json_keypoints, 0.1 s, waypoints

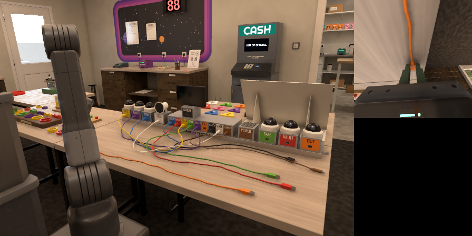R 319 463 18, -2 49 -87, -100 -4 1, 14. Base. Camera -304 -561 453, 80 53 -29, 55 -84 -3
{"arm": {"points": [321.6, 403.7, 122.3, 335.5, 463.3, 17.8, 301.7, 462.0, 18.0]}, "base": [0.0, 0.0, 0.000]}

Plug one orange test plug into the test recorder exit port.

{"arm": {"points": [325.2, 401.4, 144.4, 333.6, 461.4, 40.4, 313.6, 460.9, 40.4]}, "base": [-0.5, -0.3, 0.000]}
